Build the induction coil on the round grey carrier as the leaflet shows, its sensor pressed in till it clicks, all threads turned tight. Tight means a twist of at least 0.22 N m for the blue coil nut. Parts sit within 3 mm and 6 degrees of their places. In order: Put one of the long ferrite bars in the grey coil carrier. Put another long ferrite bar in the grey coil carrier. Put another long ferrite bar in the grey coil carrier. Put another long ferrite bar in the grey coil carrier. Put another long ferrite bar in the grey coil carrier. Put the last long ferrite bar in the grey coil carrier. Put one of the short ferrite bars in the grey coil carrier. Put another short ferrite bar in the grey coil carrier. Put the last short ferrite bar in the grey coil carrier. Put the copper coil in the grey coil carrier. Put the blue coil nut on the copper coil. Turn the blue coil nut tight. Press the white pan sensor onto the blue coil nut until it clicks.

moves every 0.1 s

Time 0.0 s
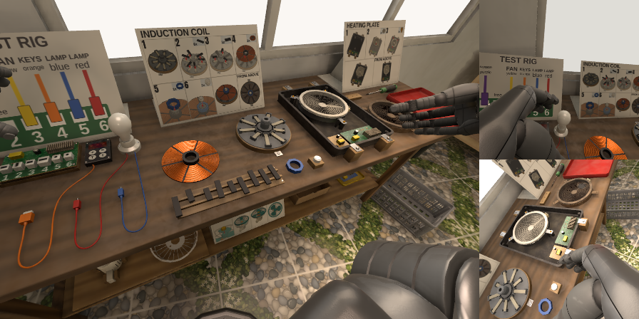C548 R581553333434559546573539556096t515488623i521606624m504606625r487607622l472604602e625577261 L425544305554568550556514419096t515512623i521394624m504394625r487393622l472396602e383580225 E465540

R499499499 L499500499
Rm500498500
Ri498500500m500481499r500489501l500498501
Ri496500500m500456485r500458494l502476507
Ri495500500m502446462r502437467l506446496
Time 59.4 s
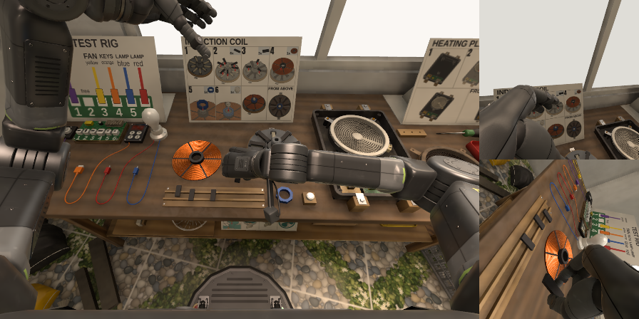C555 R499627329507587548401500514002t515535624i515560626m506544563r490541557l479541552e597587294 L482544350573568510500514401096t515512623i521394624m504394625r487393622l472396602e405579300 E500552

R545497538500508500500
R544498537500507500500
R542502536500507500500
R534512529500507500500
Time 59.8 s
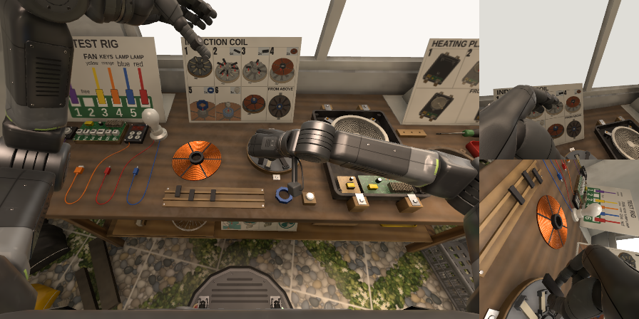C555 R517627344511588547403500524002t515535624i516560625m506545563r490542556l478542551e607581289 L482544350573568510500514401096t515512623i521394624m504394625r487393622l472396602e405579299 E500552

R523521519500507500500
R511524509501507500500
R504518503501507500500
R500510499501505500500
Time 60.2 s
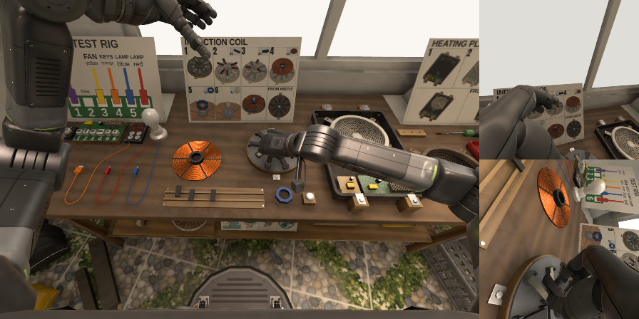C555 R523634349515587546405500532002t515535624i516560625m506545563r490542556l478542551e608585286 L482544350573568510500514401096t515512623i521394624m504394625r487393622l472396602e404579299 E500552

R499503499
hold
hold
hold
R500503499500499500500
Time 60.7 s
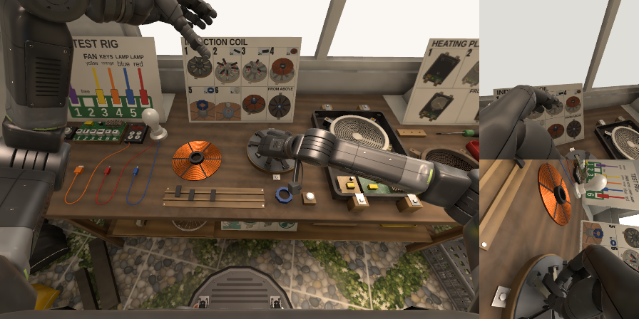C555 R523636349517587546406500535002t515535624i516560625m506545563r490542556l478542551e607586286 L482544350573568510500514401096t515512623i521394624m504394625r487393622l472396602e405579299 E500552

R500508499
R501510499
R500508500t500508497i501491497r500501500
R500504500500499500500t500503499i500497499
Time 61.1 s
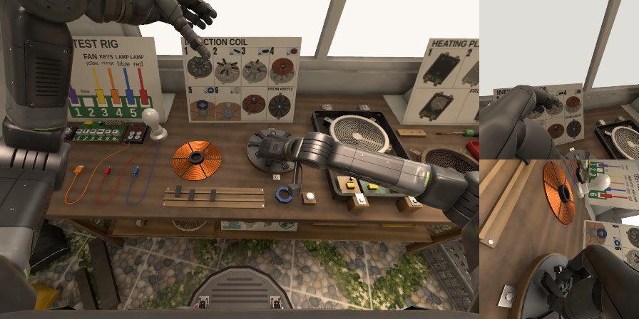C555 R523640350516587546406500534003t515535624i516560625m506545563r490542556l478542551e607587285 L482544350573568510500514401096t515512623i521394624m504394625r487393622l472396602e405579299 E500552

R499503499t500499500i500501500r500499500
Ri500502500r500499500
Rt501499500i500502500
Rt501498500i500502500
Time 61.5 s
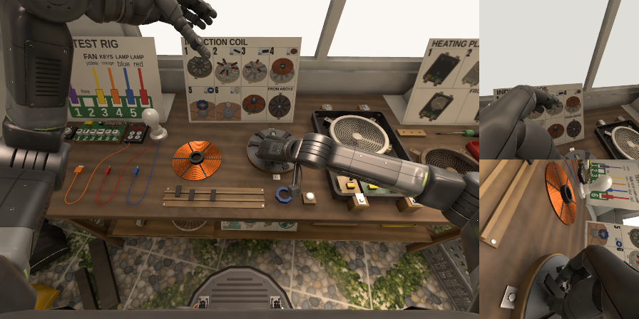C555 R523641350516587546406500533005t515533624i516562625m506545563r490542556l478542551e607588285 L482544350573568510500514401096t515512623i521394624m504394625r487393622l472396602e405579300 E500552

Rt500493500i499506500m500499502r500500501l500499501
Rt500491500i499508500m500501504r500498503
Rt500491500i500505500m500500505r500499506l501498505
R500498499t500495500i500501500r500499504l501499504
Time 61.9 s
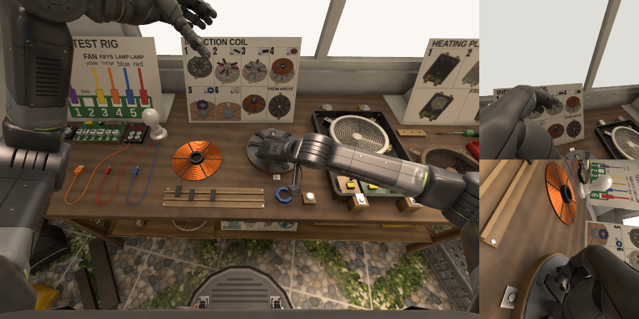C555 R523641350516587546406500533016t515526624i515569625m507545566r490540558l478541552e607588285 L482544350573568510500514401096t515512623i521394624m504394625r487393622l472396602e405579299 E500552

Rt500499500m500497505r500500503
R500493499t500502500m500498504r500500502l500500502
R500487499i500499500m500499504r500500502
R498477498500499500500r500500502l500500502
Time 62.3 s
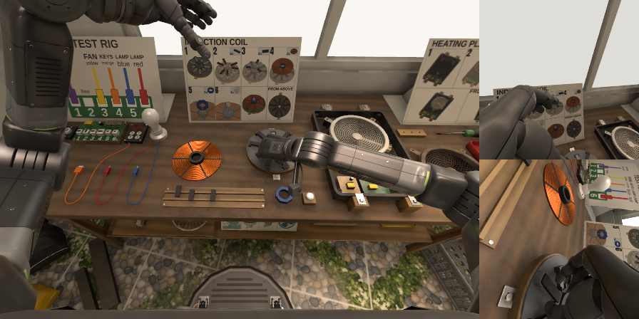C555 R523639350516587546406500533016t515524624i515569625m507543572r490540563l478539556e607587285 L482544350573568510500514401096t515512623i521394624m504394625r487393622l472396602e405579299 E500552

R495469497500496500500t500501500i500498500m500501502r500500503l501500503
R483468492500495500500
R469472486501494500500t500505499i501494499m500501500r500501500l501500500e487492517
R457484480501494500500t500503500i500497500m500500501r500500501l500500501e477500521
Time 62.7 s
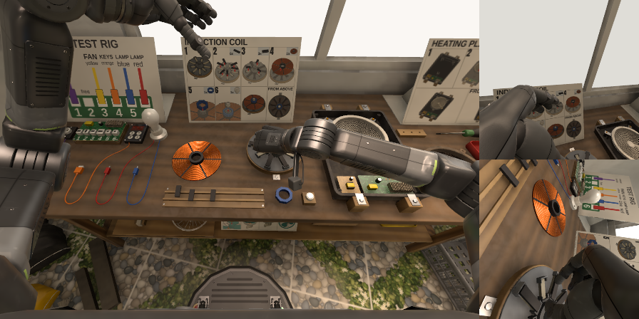C555 R517627347513587547404500528013t515527624i515566625m507544574r490540566l479539559e606582289 L482544350573568510500514401096t515512623i521394624m504394625r487393622l472396602e404579299 E500552

R452493478501494499500t500502500i500497500r500500501l500499500
R451500477500494499500t500498500i499500500l500500501
R452501477500494500500t500501500i500498500
R453501478500495500500t500505499i501494499m500500499r500500498l500500499
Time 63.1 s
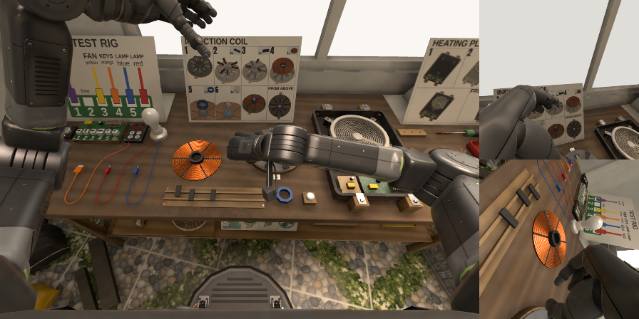C555 R498626338510587548402500520011t515528624i515564625m507543574r490540567l479539560e594586297 L482544350573568510500514401096t515512623i521394624m504394625r487393622l472396602e405579299 E500552

R452501478500495500500t500502500i500501500m499500500r500500499l500500499
R452501478500494500500
R452501477501494501500i499503501r500500501l500500501
R452501477501494501500
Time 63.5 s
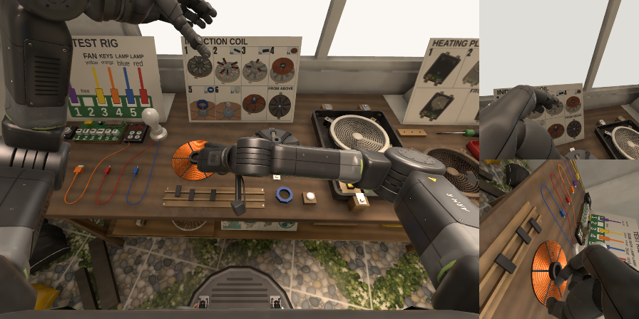C555 R481627331507587549401501513008t515530624i515564625m506543574r490540565l479539559e577590302 L482544350573568510500514401096t515512623i521394624m504394625r487393622l472396602e405579300 E500552

R452501477501494500500
R452502477501494500500e455504507
R453503478500494500500
R460509481500494500500
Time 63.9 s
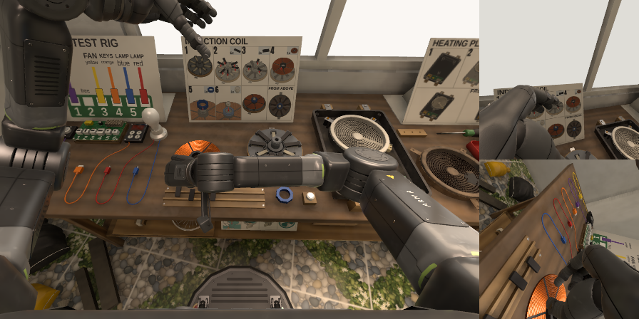C555 R460628321502586550400500504009t515530624i515564626m506543574r490540566l478539560e560593304 L482544350573568510500514401096t515512623i521394624m504394625r487393622l472396602e405578300 E500552

R468516484500494500500
R482520490501494501500
R493518495501494501500
R501512499
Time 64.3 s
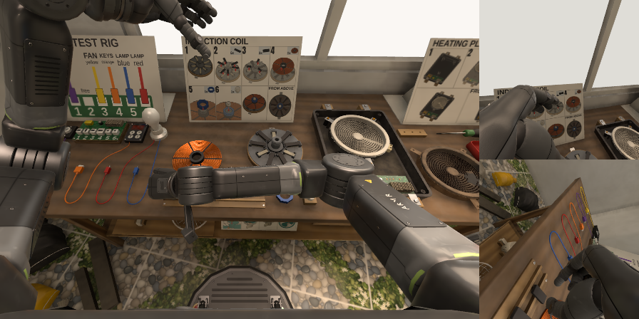C555 R450635316498586551400500496009t515530624i515564626m506543574r490540566l478539560e553596303 L482544350573568510500514401096t515512623i521394624m504394625r487393622l472396602e405578300 E500552

hold
hold
hold
hold
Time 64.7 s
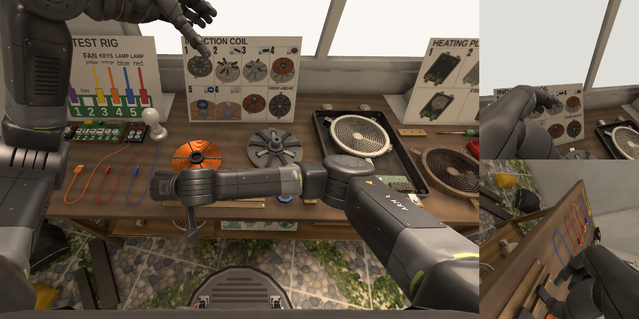C555 R450636316498586551400500495009t515530624i515564626m506543574r490540566l478539560e553597302 L482544350573568510500514401096t515512623i521394624m504394625r487393622l472396602e405578300 E500552

hold
hold
hold
R501507499500501500500
R501515499
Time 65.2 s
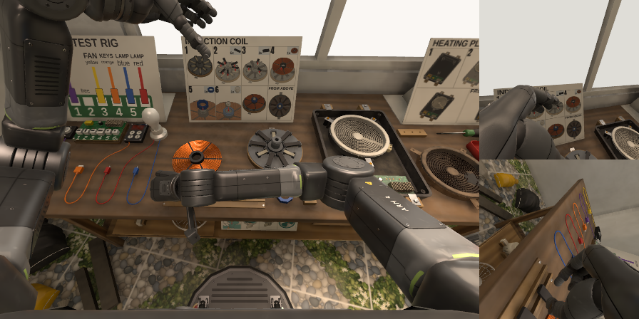C555 R450637316498586551400500495009t515530624i515564626m506543574r490540566l478539560e553597302 L482544350573568510500514401096t515512623i521394624m504394625r487393622l472396602e405578300 E500552

R501518499500501500500
R501513499t500502501i501495500
R501508499t500504501i501493500
R501504499t500505500i501493499
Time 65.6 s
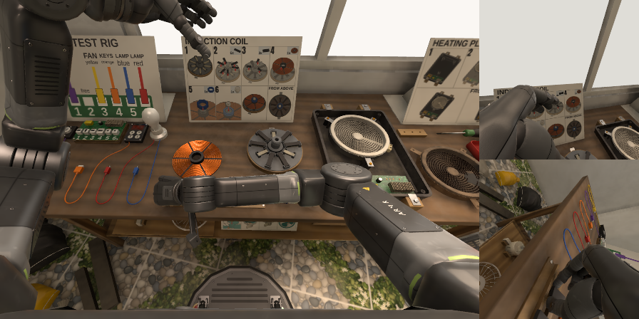C555 R451643316499586551400500496005t515532625i516560626m506543574r490540566l478539560e553600300 L482544350573568510500514401096t515512623i521394624m504394625r487393622l472396602e405578300 E500552

Ri501494500
Rt500505498i500494498m500500499r500500499l500500499
Rt500510497i501490496m501500497r500500497l501500497
Rt501513496i502487495
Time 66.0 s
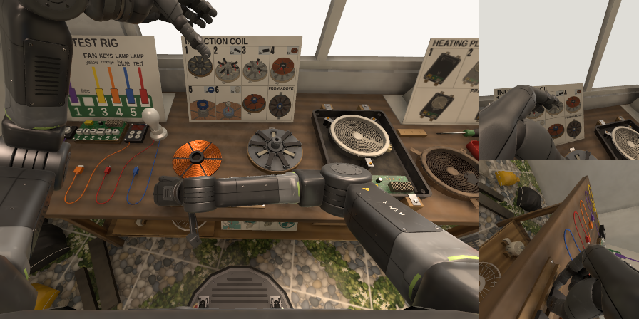C555 R450644316498586551400500496003t515532625i516558626m506543572r490540564l479539558e553600300 L482544350573568510500514401096t515512623i521394624m504394625r487393622l472396602e405578300 E500552

Rm500500497r500500497l501501497
R501497499m500500497r500500497l501500497
R501494499m500500497r500500497l500500498
R500493497500501500500m500500497r500500497l500500498
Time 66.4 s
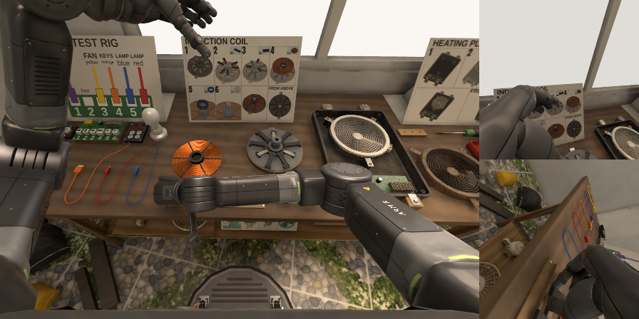C555 R451643316498586551400500496003t515533624i516558626m507544569r490540561l479539555e553600300 L482544350573568510500514401096t515512623i521394624m504394625r487393622l472396602e405578300 E500552

R500495493500503500500
R500498491500504500500t501506498i501494498r500500499
R500501494t501500500i500499500m500500501r500500501l500500501
Rt500499500i500501500
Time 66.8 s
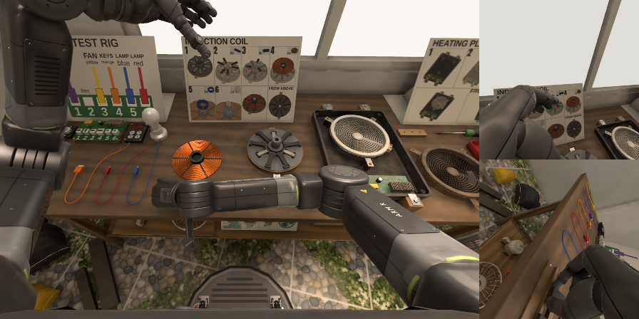C555 R450642314501586551400500500005t515531625i516559626m506544568r490540560l479540554e552601299 L482544350573568510500514401096t515512623i521394624m504394625r487393622l472396602e405578300 E500552

R501501498t500499500i500502500
R501500498t500498500i500502500m500500501
Rt500498500i500503500
R500497498t500495500i499508500m500500502r500500502l500500502
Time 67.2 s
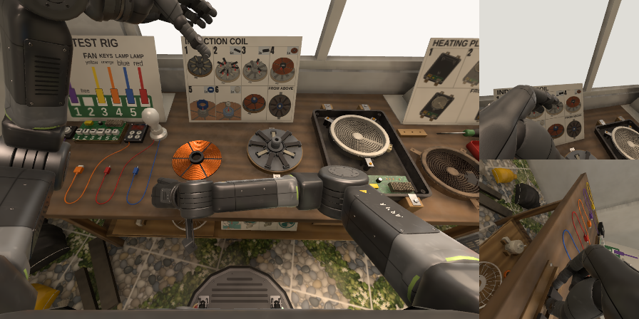C555 R450642314501586551400500500008t515529625i516560626m507544569r490540561l479540555e552602299 L482544350573568510500514401096t515512623i521394624m504394625r487393622l472396602e405578300 E500552

R500492498t500497500i499509500m500500502
R500487499t500500499i499507500m500500502r500500502
R501484503t500503500i500500499m500500502r500500502l500500502
R501485505i500497500m500500502r500500502
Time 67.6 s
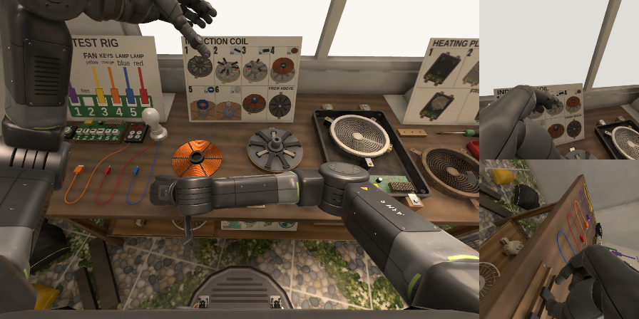C555 R450638315500586551400500500012t515528624i515567625m507544572r490540564l478540558e552600300 L482544350573568510500514401096t515512623i521394624m504394625r487393622l472396602e405578300 E500552

R500489506r500500502
R500495504m500500502l501500501
Rr500500501
hold
Rl500500501
hold
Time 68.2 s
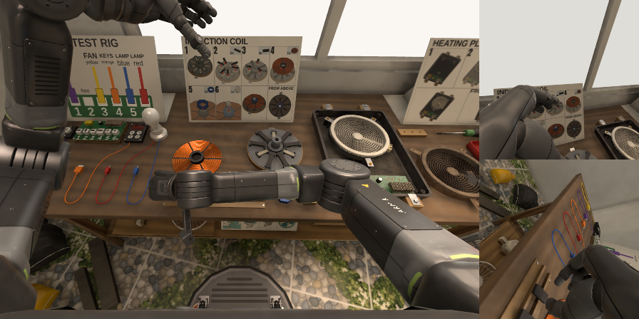C555 R450636316500586551400500500010t515529625i515565626m507544574r490540566l479539559e552598301 L482544350573568510500514401096t515512623i521394624m504394625r487393622l472396602e405578300 E500552

R501500500
R503507500500497501500e505499500
R505515499500495501500e509500499
R505517499501495500500e508503498
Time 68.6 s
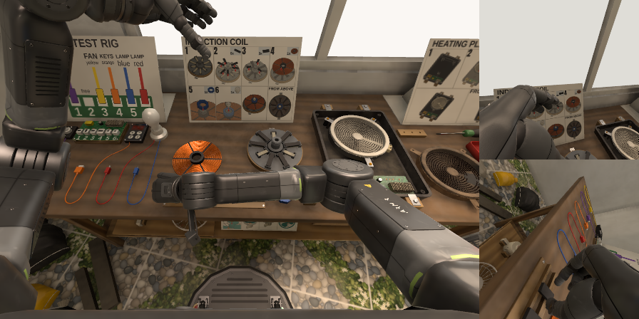C555 R451641317498586551400500496010t515529625i515565626m507544574r490540566l479539560e553599301 L482544350573568510500514401096t515512623i521394624m504394625r487393622l472396602e405579300 E500552

R503514499t500504500i500496500e503505497
R501508499t500506500i501494500
R501503499t500506500i501493500
Rt500506500i501493500
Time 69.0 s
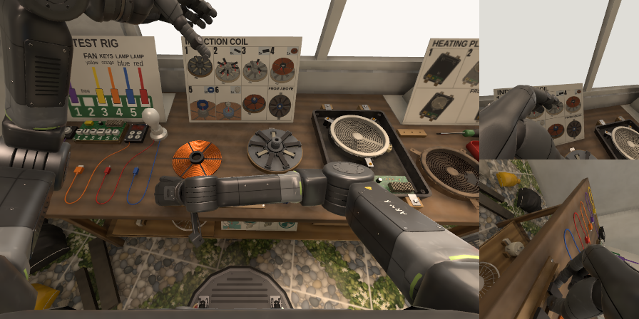C555 R451644317497586551400500494004t515533625i516560626m507544574r490540566l479539560e554600300 L482544350573568510500514401096t515512623i521394624m504394625r487393622l472396602e405579300 E500552

R501500499t501505498i501495498m500500499
Rt501509496i501491496m500500497r500501498l500500498
Rt502513495i502488495r500500497
Rt502512496m500500497l501500497
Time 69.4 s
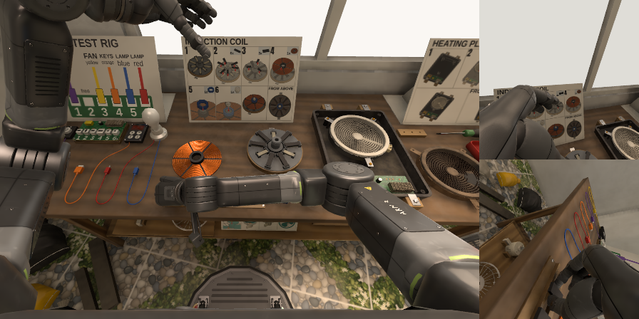C555 R451644317497586551400500495002t515534624i516559625m507544572r490540563l479540558e554600300 L482544350573568510500514401096t515512623i521394624m504394625r487393622l472396602e405579300 E500552

R501496499m500500497r500500497
R501490499m500500497r500500497l501501498
R501481500500503500500m500500497r500500497l500500498
R502471501500509500500
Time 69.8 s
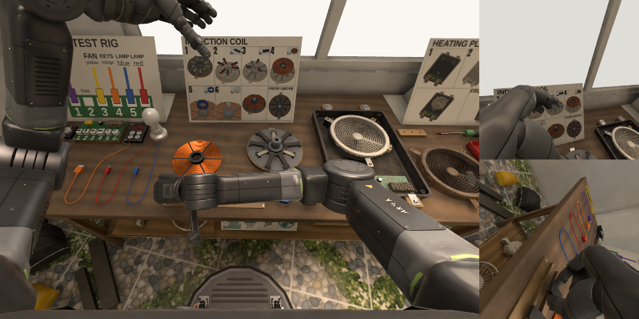C555 R451639317499586551400500497002t515534624i516559625m507544568r491540560l479540555e554599301 L482544350573568510500514401096t515512623i521394624m504394625r487393622l472396602e405579300 E500552

R510465506500514500500m500500497r500500497l500500498
R524463515500518500500
R539472523500519500500m500500497r499501498l500501498
R548484528500519500500
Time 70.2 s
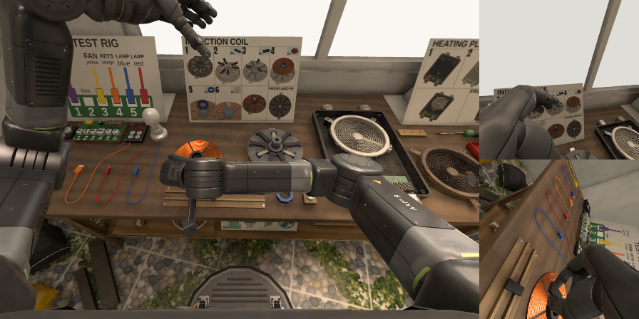C555 R462627323510586550402500521002t515534624i516559625m507544565r490540558l479541553e557596303 L482544350573568510500514401096t515512623i521394624m504394625r487393622l472396602e405579300 E500552

R552494530500519500500m500501498l500501498e533496499
R551497531500519500500m500501498r500501499
R550496531501519500500
R551497530500519499500
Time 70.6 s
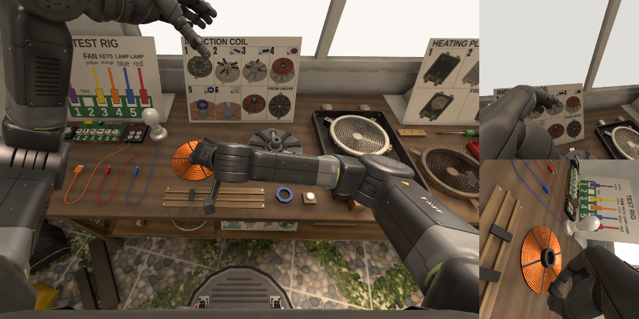C555 R482626336523586545411500545003t515534624i516559625m507545563r490541557l478541551e569595302 L482544350573568510500514401096t515512623i521394624m504394625r487393622l472396602e405579299 E500552

R552497531500519499500r500502499
R552497531500519500500
R551499531501519500500e525494494
R552501531501519500500e523493494
